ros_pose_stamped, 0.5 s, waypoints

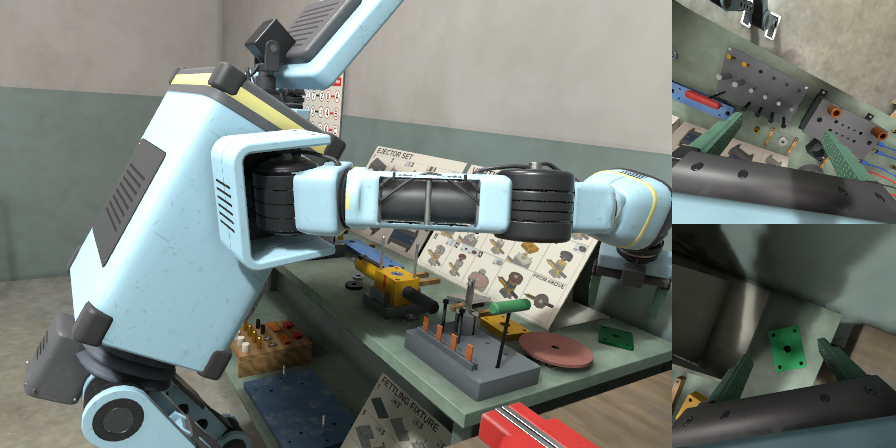R 687 -409 72, 30 20 -93, 56 -83 0, 90. L 345 386 256, 0 0 -100, -21 98 0, 110. Base. Camera -225 -911 407, 48 84 -24, 88 -48 7
right_pose: {position: {x: 0.6874, y: -0.4092, z: 0.0725}, orientation: {x: -0.939, y: -0.290, z: -0.177, w: 0.054}}
right_gripper: {position: 0.0901}
left_pose: {position: {x: 0.3447, y: 0.3856, z: 0.2556}, orientation: {x: -0.107, y: 0.994, z: 0.001, w: 0.000}}
left_gripper: {position: 0.1100}
base: {forward: 0.0000, left: 0.0000, turn_left: 0.000}

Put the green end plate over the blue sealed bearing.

right_pose: {position: {x: 0.6877, y: -0.4082, z: 0.0496}, orientation: {x: -0.939, y: -0.291, z: -0.177, w: 0.054}}
left_pose: {position: {x: 0.3448, y: 0.3857, z: 0.2555}, orientation: {x: -0.107, y: 0.994, z: 0.001, w: 0.000}}
base: {forward: -0.0001, left: 0.0002, turn_left: 0.000}
